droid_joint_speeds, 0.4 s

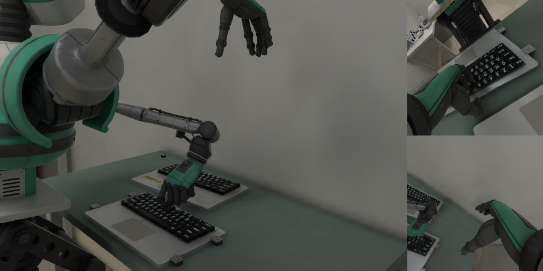R joints 10 123 29 115 113 -72 39, 418 -264 454, 0 0 -100, 100 0 0, 96, tips 15 -12 123, 21 106 124, 4 106 125, -13 107 122, -28 104 102. L joints 75 -8 -88 52 99 -100 -117, 392 -90 26, 6 7 -100, 100 1 6, 29, tips 16 -17 107, 16 -77 108, 7 -43 74, -10 -41 66, -21 -39 59. Torso joints 269. Base. Camera -252 -855 500, 67 69 -26, 72 -69 2

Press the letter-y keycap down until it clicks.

[-0.03, 0.01, 0.00, -0.02, 0.00, 0.01, -0.01, 0.00, 0.000, 0.000, 0.000, 0.000, 0.000, 0.000, 0.000, 0.000, 0.000, 0.000, 0.000, 0.000, 0.000, 0.000, 0.000, -0.04, -0.14, -0.14, -0.20, -0.19, 0.09, 0.02, 0.70, 0.000, 0.000, 0.000, 0.000, 0.000, 0.000, 0.000, 0.000, 0.000, 0.000, 0.000, 0.000, 0.000, 0.000, 0.000, 0.000, 0.000, 0.000, 0.000]
